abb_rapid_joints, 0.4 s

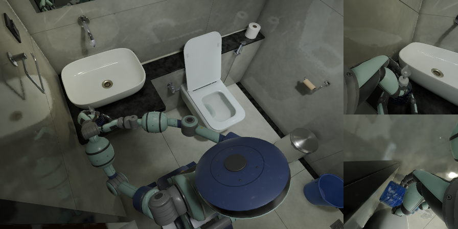R joints 72 -20 -87 39 5 3 -21, 656 352 49, 89 43 -13, -44 90 -2, 63, tips 15 9 124, 21 86 125, 4 87 125, -14 86 122. L joints 39 26 4 102 22 -89 59, 661 362 117, 47 -46 -75, -70 -71 0, 31, tips 16 -24 124, 24 -68 126, 6 -72 125, -11 -43 56. Torso joints 326. Camera 17 265 1094, 40 -27 -87, -46 -88 6
T_ROB_R: MoveAbsJ [71.6,-20.3,-87.3,38.9,5.4,3.4,-20.7], vmax, fine, tool0;
T_ROB_R: g_MoveTo 62.8;
T_ROB_R: Set_thumb [15.3,8.7,124.4];
T_ROB_R: Set_index [21.5,86.4,125.5];
T_ROB_R: Set_middle [4.1,86.6,125.4];
T_ROB_R: Set_ring [-13.6,86.5,121.7];
T_ROB_L: MoveAbsJ [39.3,25.6,4.4,102.4,22.5,-88.8,59.4], vmax, fine, tool0;
T_ROB_L: g_MoveTo 30.7;
T_ROB_L: Set_thumb [15.6,-24.0,123.7];
T_ROB_L: Set_index [24.0,-67.5,126.1];
T_ROB_L: Set_middle [6.3,-71.9,124.7];
T_ROB_L: Set_ring [-10.8,-42.8,55.5];
Set_torso [326.5];

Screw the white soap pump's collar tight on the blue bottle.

T_ROB_R: MoveAbsJ [71.5,-20.4,-87.2,38.8,5.4,3.5,-20.7], vmax, fine, tool0;
T_ROB_R: g_MoveTo 48.3;
T_ROB_R: Set_thumb [17.6,38.7,119.4];
T_ROB_R: Set_index [20.9,70.9,124.4];
T_ROB_R: Set_middle [3.7,75.8,123.7];
T_ROB_R: Set_ring [-13.3,82.7,121.7];
T_ROB_L: MoveAbsJ [40.2,20.4,-1.8,106.1,-0.6,-96.1,77.1], vmax, fine, tool0;
T_ROB_L: g_MoveTo 43.4;
T_ROB_L: Set_thumb [14.6,-17.9,123.9];
T_ROB_L: Set_index [24.0,-75.6,125.2];
T_ROB_L: Set_middle [6.4,-75.8,124.7];
T_ROB_L: Set_ring [-10.5,-40.8,64.4];
